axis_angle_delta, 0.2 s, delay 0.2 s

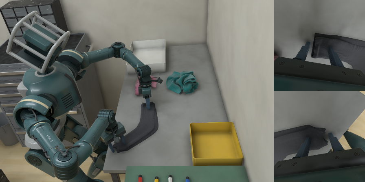R 357 -135 816, 7 6 -100, -72 -69 -10, 55. L 465 191 817, 3 -14 -99, 19 -97 14, 55. Base. Camera 703 -967 1769, -20 79 -58, 98 16 -12

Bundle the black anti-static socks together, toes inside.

right position: 0.3 0.3 -0.4; rotation: 0.97 -0.24 0.10 0.2; gripper: 1.0
left position: 0.1 -0.4 -0.5; rotation: -0.56 0.83 0.05 0.3; gripper: 1.5
base: 0.0 0.0 0.0
